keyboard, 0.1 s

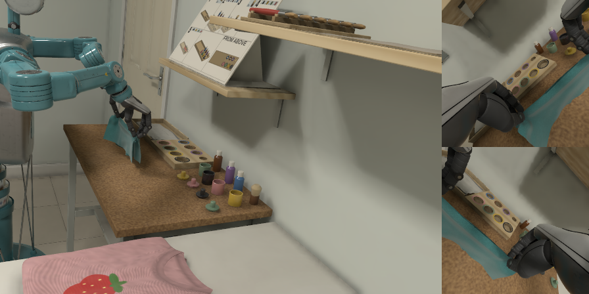R -222 423 1284, -1 100 0, 88 1 48, 0, tips 15 43 122, 21 55 125, 4 56 124. L -315 413 1451, 0 100 0, -88 0 -47, 0, tips 16 -41 123, 21 -54 125, 4 -52 124. Base. Camera 563, 5 32 95, 99 -15 0

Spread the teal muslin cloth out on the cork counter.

L> a1 w1
